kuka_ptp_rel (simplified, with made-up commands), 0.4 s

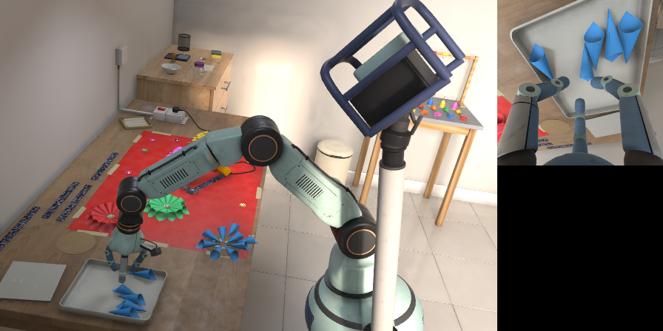R joints -12 34 81 -6 49 -28, 565 108 818, 9 -3 -100, 73 68 4, 38, tips 0 -28 147, 23 14 147, -24 13 147. Torso joints 158. Base. Camera 218 1137 1722, 4 -89 -45, -99 -11 13

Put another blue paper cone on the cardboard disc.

PTP_REL {A1 -0.58, A2 2.35, A3 -1.82, A4 -0.42, A5 -1.13, A6 -2.82}
GRIP(38.2)
